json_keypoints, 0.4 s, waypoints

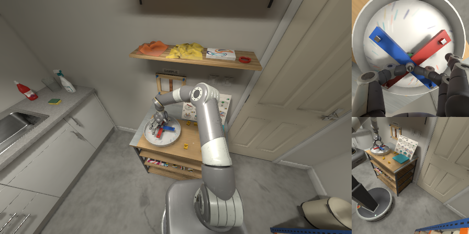R 661 214 944, 0 2 -100, -43 90 2, 16, tips 0 -21 158, 30 95 176, 0 17 160, -30 95 176. Base. Camera 19 150 1759, 67 -6 -74, -9 -100 0
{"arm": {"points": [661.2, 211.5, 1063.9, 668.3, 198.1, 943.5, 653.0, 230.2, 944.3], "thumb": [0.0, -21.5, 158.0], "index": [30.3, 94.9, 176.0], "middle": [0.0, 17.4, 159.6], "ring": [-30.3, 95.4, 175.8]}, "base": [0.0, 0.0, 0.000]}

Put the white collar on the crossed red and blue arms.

{"arm": {"points": [661.2, 210.3, 1064.2, 669.4, 194.5, 943.8, 651.8, 231.4, 944.7], "thumb": [0.0, -24.4, 157.9], "index": [30.3, 94.6, 176.2], "middle": [0.0, 20.6, 160.0], "ring": [-30.3, 95.0, 176.0]}}
